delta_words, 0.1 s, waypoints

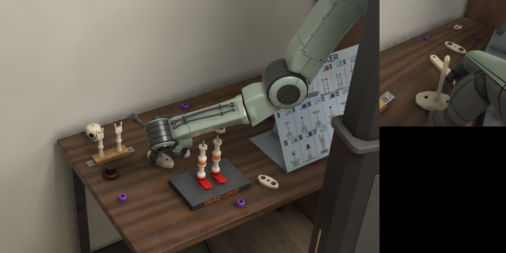R -42 1177 1449, -30 91 29, 68 0 73, 33, tips 19 20 148, 20 92 150, 8 52 89, -13 48 79. Base. Camera 1216, 2 60 80, 100 -3 0

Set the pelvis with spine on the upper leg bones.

R left 4 down 16 away 4 tipaway 0 close 1t500500500m500500499r500500500 B500500500
